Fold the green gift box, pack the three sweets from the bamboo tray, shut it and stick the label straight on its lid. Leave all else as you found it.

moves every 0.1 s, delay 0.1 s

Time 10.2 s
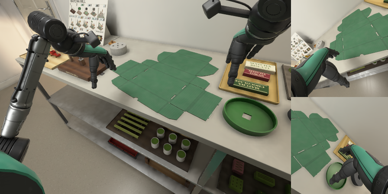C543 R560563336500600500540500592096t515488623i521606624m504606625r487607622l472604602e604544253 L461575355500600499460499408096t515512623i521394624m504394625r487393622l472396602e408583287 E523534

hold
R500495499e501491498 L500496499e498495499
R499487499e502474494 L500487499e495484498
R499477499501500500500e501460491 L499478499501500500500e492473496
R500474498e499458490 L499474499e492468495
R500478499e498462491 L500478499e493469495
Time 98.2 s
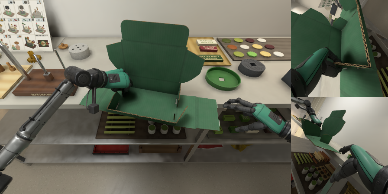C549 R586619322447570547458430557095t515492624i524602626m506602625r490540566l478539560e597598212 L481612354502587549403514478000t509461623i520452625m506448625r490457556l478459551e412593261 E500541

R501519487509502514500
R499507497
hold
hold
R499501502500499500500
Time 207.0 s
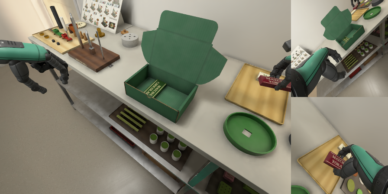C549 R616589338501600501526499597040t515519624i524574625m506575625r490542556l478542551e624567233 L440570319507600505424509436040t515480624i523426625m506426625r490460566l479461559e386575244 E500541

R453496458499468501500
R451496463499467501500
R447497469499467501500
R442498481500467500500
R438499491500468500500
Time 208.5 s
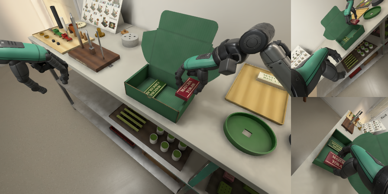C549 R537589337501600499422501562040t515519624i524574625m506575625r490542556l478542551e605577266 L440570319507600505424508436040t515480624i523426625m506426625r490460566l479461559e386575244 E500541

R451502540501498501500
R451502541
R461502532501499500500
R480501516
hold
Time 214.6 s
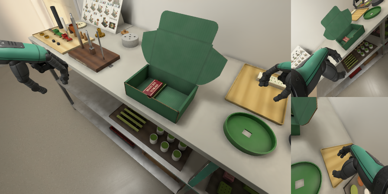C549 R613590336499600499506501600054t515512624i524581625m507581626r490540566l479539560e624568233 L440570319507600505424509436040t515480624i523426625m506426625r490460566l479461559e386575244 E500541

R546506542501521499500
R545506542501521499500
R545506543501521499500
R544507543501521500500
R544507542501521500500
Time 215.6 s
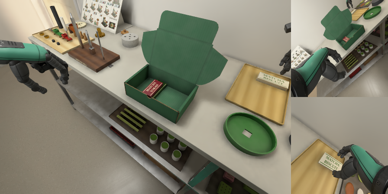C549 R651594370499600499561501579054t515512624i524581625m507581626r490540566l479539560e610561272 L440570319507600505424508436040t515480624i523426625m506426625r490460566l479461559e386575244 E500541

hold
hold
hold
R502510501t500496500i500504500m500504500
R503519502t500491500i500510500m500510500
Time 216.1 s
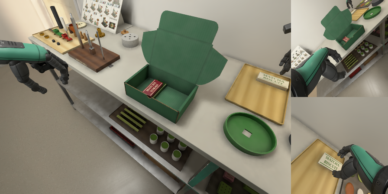C549 R651595371500600500561500579054t515512624i524581625m507581626r490540566l479539560e610561272 L440570319507600505424508436040t515480624i523426625m506426625r490460566l479461559e386575244 E500541

R504525503
R504524503
R502520502
R501515501t500499500
R500513500501501500500
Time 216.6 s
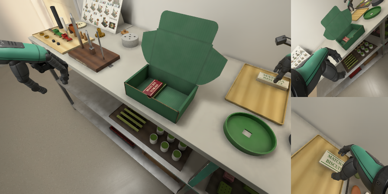C549 R652607372500600499561501579073t515503624i524591625m507591626r490540566l479539560e607563274 L440570319507600505424509436040t515480624i523426625m506426625r490460566l479461559e386575244 E500541

R500513499
R500513499
R500512500
hold
R500502500
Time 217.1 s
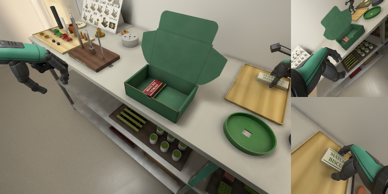C549 R652613372500600500562500579073t515503624i524591625m507591626r490540566l479539560e606565274 L440570319507600505424509436040t515480624i523426625m506426625r490460566l479461559e386575244 E500541

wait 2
Rt500505500i500494500m500495500
Rt500511500i500489500m500489500
Rt500512500i500488500m500488500
Rt500511500i500488500m500488500
Rt500499500i500499500m500499500
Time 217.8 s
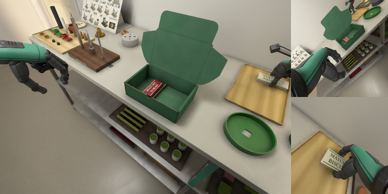C549 R652613372500600500562500579054t515511625i524580626m507580626r490540566l479539560e606565274 L440570319507600505424509436040t515480624i523426625m506426625r490460566l479461559e386575244 E500541

Rt500504500m500499499r500500499l500500499
Rt501510499i499499499m500498498r500500497l501500498
Rt501513499i499496500m500496499l501500497
Rt501511499i500495500r500500497
Rt500511499i500492500m499493499r500500497l501500497
Rt500511499m499492499
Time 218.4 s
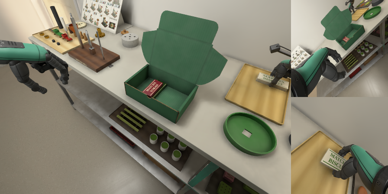C549 R652613372500600500562500579053t515513624i524581626m507581625r490540563l479539557e606565274 L440570319507600505424508436040t515480624i523426625m506426625r490460566l479461559e386575244 E500541

Rr500500497l500500498
Rr500500497l500500498
hold
R500497500t500512499m500494499r499501497l500501498
R500491500
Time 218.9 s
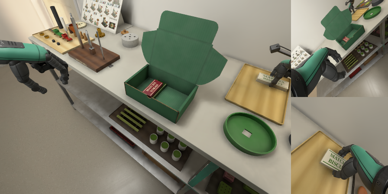C549 R652613372500600500562500579052t515512624i524579626m506580625r491540559l479539553e606565274 L440570319507600505424509436040t515480624i523426625m506426625r490460566l479461559e386575244 E500541

R499476500
R499456499r500501499l500501499
R492448491500496500500
R479456479500490500500
R467473467499484500500i499494499r500502499l500501499
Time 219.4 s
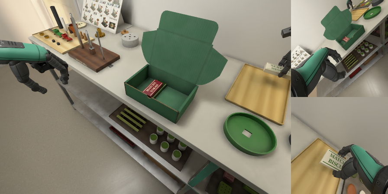C549 R648594368500600501557499582052t515512624i524579626m506580626r490542557l478541551e612564268 L440570319507600505424508436040t515480624i523426625m506426625r490460566l479461559e386575244 E500541

R459486460499481500500
R456494457499479500500
R455497456499479501500e523496448
R454497457499479501500e520490452
R454497457499479501500e513494457
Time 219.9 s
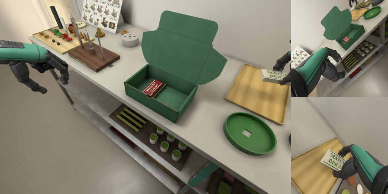C549 R628590349501600500528499596052t515512624i523579625m506580625r490543556l478542551e622566247 L440570319507600505424509436040t515480624i523426625m506426625r490460566l479461559e386575244 E500541

R454497457499479501500e505504462
R455497457499479501500e497515468
R455497458499479501500
R454497459499479501500
R450498466499477501500
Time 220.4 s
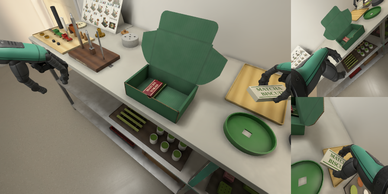C549 R604588327501600501491500600052t515512624i523579625m506580625r490543556l478542551e624570228 L440570319507600505424509436040t515480624i523426625m506426625r490460566l479461559e386575244 E500541

R446499476499473501500
R442499486499470501500
R439499494499469501500
R440500500500470501500
R443500504500472501500
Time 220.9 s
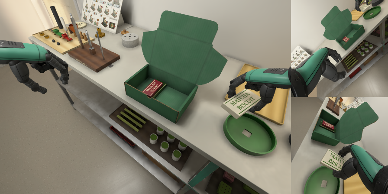C549 R571587318501600500439501579052t515512624i523579625m506580625r490543556l478542551e624568231 L440570319507600505424508436040t515480624i523426625m506426625r490460566l479461559e386575244 E500541

R446501510500477502500e493501543
R449501522500486502500e477521553
R448502532500493501500e465528558
R449501538501497501500
R451501540501498501500
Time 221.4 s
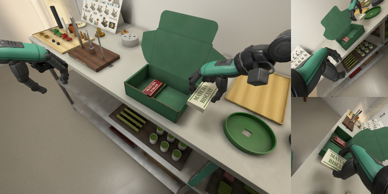C549 R547588328501600499422501563052t515512624i523579625m506580625r490543556l478542551e616573252 L440570319507600505424508436040t515480624i523426625m506426625r490460566l479461559e386575244 E500541

R452502540501498501500
R459502534501498500500
R477501519
R493500506
hold
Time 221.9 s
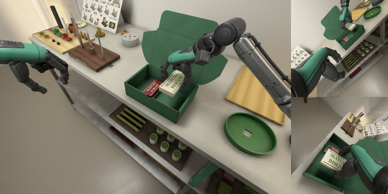C549 R529589343501600500420501560052t515512624i523579625m506580625r490543556l478542551e598576273 L440571319507600505424508436040t515480624i523426625m506426625r490460566l479461559e386575244 E500541

hold
hold
hold
R501513500
R501526499
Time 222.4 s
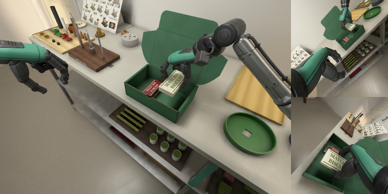C549 R529591344500600500420500561052t515512624i523579625m506580625r490543556l478542551e598577273 L440570319507600505424509436040t515480624i523426625m506426625r490460566l479461559e386575244 E500541

R501532499
R501531500
R500531500
R500530500
R500522499
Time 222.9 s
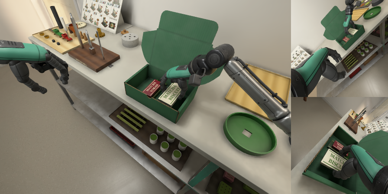C549 R529606343500600500420500561052t515512624i523579625m506580625r490543556l478542551e599582268 L440570319507600505424509436040t515480624i523426625m506426625r490460566l479461559e386575244 E500541

R500513499
R500509500
R500507500
R500505500
hold
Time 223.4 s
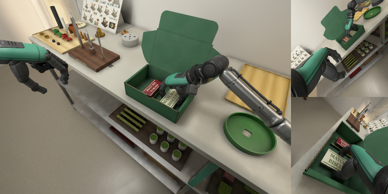C549 R529613343500600500420500561052t515512624i523579625m506580625r490543556l478542551e598584266 L440570319507600505424509436040t515480624i523426625m506426625r490460566l479461559e386575244 E500541

hold
hold
Rt500506500i500497500m500497500 L513491516503493498500t500499500i500499500
Rt500501500i500499500m500499500 L525483533506485497500t500493499i500502500m500503499r500500499l500500499
Rt500499500i500501500m500501500 L531478541508482496500t500498500i500501500m500502500r499500500l501500500e512494538
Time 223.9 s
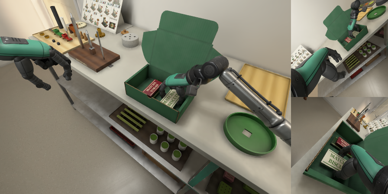C549 R529613343500600500420500561054t515511625i523580625m506580626r490543556l478542551e599584266 L445567326508599509431512429038t515479624i523425625m506426625r490460566l479461559e387573250 E500541

R500499500t500499500i500502500m500502500 L532478541508481496500t500496500e519498540
R500493500t500499500i500503500m500503500 L533478541508481496500t501489498i500505499m500505499r500500498l500500498e523499541
R500485500t500498500i500503500m500503500 L532478540509481496500t500500501i500500501m500500501r501500500l500500501e527497541
R500471500t500493500i500507500m500507500r500498504l500499503 L532479540508482495500t500505501i500500501m500499501r500500501l500500501
R501457500t500494500 L533478541508482495500r500500501
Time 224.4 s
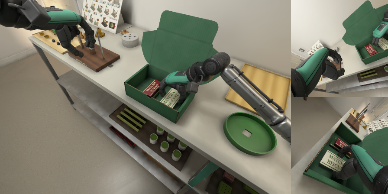C549 R529609343500600500420500561060t515509625i523583625m506584626r490543556l478542551e599583266 L460557345508597524456525414029t515473624i523428625m506429625r490460565l479461559e396571267 E500541

R503451498r500498507l501498506 L533478541509481496500
R507453496r500500504l501499503 L533479541509481496500
R518458491500501501500t501500500i500501500r500500504 L533479540508481496500
R530465487501503502500l500500502 L531480537508483496500
R538473483502504502500r500500502 L521487523506489498500
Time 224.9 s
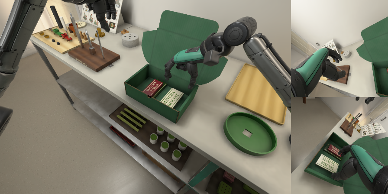C549 R536584340499600502422498562070t515504625i524589625m506589626r490541564l479539556e604575269 L478545369504592540490540409036t515479625i523427626m506428626r490460566l479461560e420565289 E500541

R541478481502505502500r500500502 L509494508
R541481480501505502500l500500502
R541481480501504502500r500499501
R542481481501504502500
R540482482501504502500
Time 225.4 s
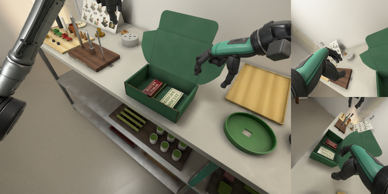C549 R555574331496600505427493568070t515504625i524589626m506589626r490541566l478539559e616570256 L480544371503591542494542410036t515479625i523427626m506428626r490460566l479461560e422564290 E500541

R526489489l501500500
R509496496
R500500500500500500500 L499500501
hold
R500500500
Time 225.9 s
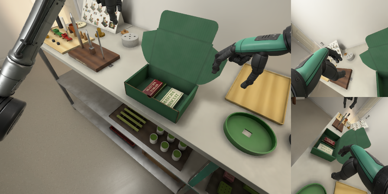C549 R564570327494600507429491570070t515504625i524589626m506589626r490540566l479539559e622566247 L480544371503591542494542410036t515479625i523427626m506428626r490460566l479461560e422564290 E500541

hold
hold
R501500500
R501500500
hold
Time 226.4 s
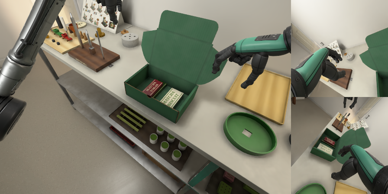C549 R564570327494600506429491570070t515504625i524589626m506589626r490540566l479539559e622566246 L480544371503591542494543410036t515479625i523427626m506428626r490460566l479461560e422564290 E500541

hold
B500502497
B500509489
B500519477
B500529465
B500538454
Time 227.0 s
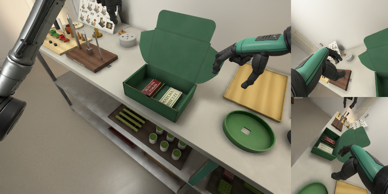C549 R564570327494600506429491570070t515504625i524589626m506589626r490540566l479539559e619566244 L480544371503591542493542410036t515479625i523427626m506428626r490460566l479461560e420564291 E500541

L497499499 B500546444
B500553436
L499500500 B501557430
B502560427
B502562425
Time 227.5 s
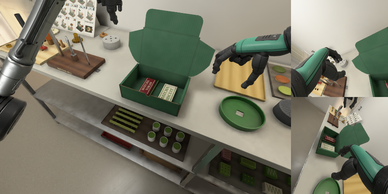C549 R564570327494600507429491570070t515504625i524589626m506589626r490540566l479539559e622566247 L480544371503590543494543410036t515479625i523427626m506428626r490460566l479461560e422564291 E500541

B502562425
B502560426
B502556431
B501551438
B500544446
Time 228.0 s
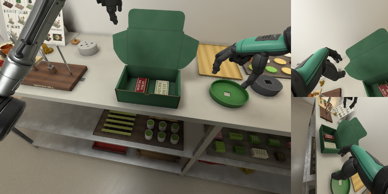C549 R564570327494600507429491570070t515504625i524589626m506589626r490540566l479539559e621566244 L480544371503590542494543410036t515479625i523427626m506428626r490460566l479461560e422564292 E500541

B500536456
B500526467
B500517479
hold
hold
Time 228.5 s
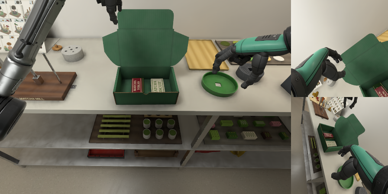C549 R564570327494600507429491570070t515504625i524589626m506589626r490540566l479539559e623566246 L480544371503591542494543410036t515479625i523427626m506428626r490460566l479461560e423564290 E500541

hold
hold
hold
hold
R499500512498507507500t500505500i500495500m500495500 L506497510
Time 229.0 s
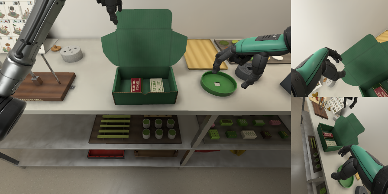C549 R564570327494600507429491570070t515504625i524589626m506589626r490540566l479539559e622566246 L480544371503591542494543410036t515479625i523427626m506428626r490460566l479461560e422564290 E500541

R499501524497513514500t500510500i500489500m500489500 L515494521500499500500
R500502531496516518500t500511500i500489500m500488500 L519493527
R499503531496517518500t500510500i500489500m500488500 L517494528
R498502529496517517500t500509500i500495500m500494500 L511495529
R497502528496517517500t500502500i500495500m500496500 L505498529
